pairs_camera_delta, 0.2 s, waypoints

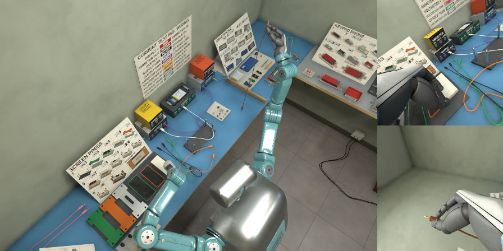R 373 -453 1199, -75 -59 -30, 41 -77 48, 1, tips 16 35 124, 16 57 125, 6 45 62. L -85 250 1422, 14 42 89, 65 64 -41, 13, tips 15 -27 125, 15 -66 125, 6 -44 75. Base. Camera 1474, -1 -53 -85

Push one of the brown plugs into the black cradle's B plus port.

R: position x=+0 y=+0 z=+0 grip=-1 thumb thumb_x=+0 thumb_y=+8 thumb_z=-2 index index_x=+1 index_y=-8 index_z=-2 middle middle_x=+0 middle_y=+0 middle_z=+0 | L: grip=+1 thumb thumb_x=+0 thumb_y=+0 thumb_z=+0 index index_x=+0 index_y=-1 index_z=+0 middle middle_x=+0 middle_y=+0 middle_z=+0 | base forward=+0 left=+0 turn_left=+0.0
